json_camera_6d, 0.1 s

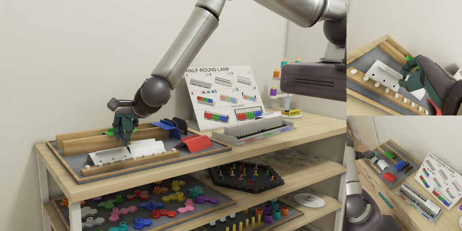R -155 71 971, -17 88 45, -55 -46 70, 15, tips 15 31 124, 23 62 125, 7 61 125, -10 40 66, -21 39 60. Base. Camera 369, 1 -98 -22
{"arm": {"position": [-0.155, 0.071, 0.971], "rotation": [-0.820, 0.122, -0.559, -0.545, -0.463, 0.699], "gripper": 0.015, "thumb": [0.015, 0.031, 0.124], "index": [0.023, 0.062, 0.125], "middle": [0.007, 0.061, 0.125], "ring": [-0.010, 0.040, 0.066], "little": [-0.021, 0.039, 0.060]}, "base": [0.000, 0.000, 0.000]}

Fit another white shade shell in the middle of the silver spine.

{"arm": {"position": [-0.185, 0.085, 0.955], "rotation": [-0.820, 0.119, -0.560, -0.542, -0.478, 0.692], "gripper": 0.016, "thumb": [0.015, 0.031, 0.124], "index": [0.023, 0.062, 0.125], "middle": [0.007, 0.061, 0.125], "ring": [-0.010, 0.040, 0.066], "little": [-0.021, 0.039, 0.060]}, "base": [0.000, 0.000, 0.000]}
